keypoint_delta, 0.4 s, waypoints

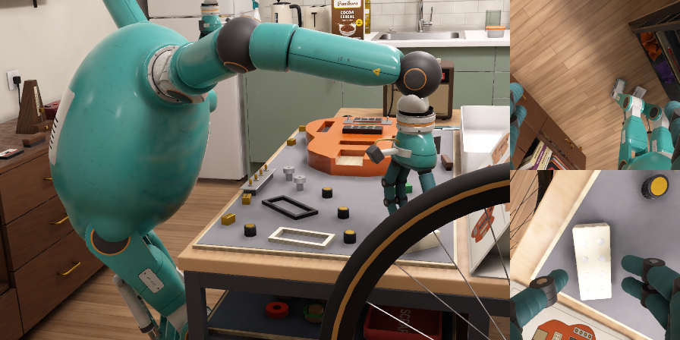R 242 396 1012, -1 100 4, -37 -4 93, 50, tips 0 -34 145, 12 32 147, -12 33 147. L -148 269 2133, 0 100 0, 61 0 -79, 126, tips 0 75 145, 12 -74 147, -12 -74 147. Base. Camera 1324, -1 29 96, 100 4 0

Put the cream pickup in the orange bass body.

R502521501496500513506501489t500511498i500491498m500492498 L500500500500499500501499501 B500500500
